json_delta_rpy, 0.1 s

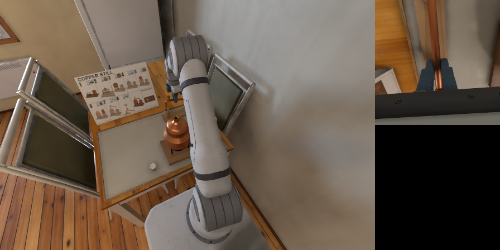R 679 -120 151, 0 0 -100, -100 1 0, 11. Camera -5 117 772, 58 -27 -77, -42 -91 0

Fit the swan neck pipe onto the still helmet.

{"arm": {"position": {"x": -15.4, "y": 1.4, "z": 18.5}, "grip": 0.00}}
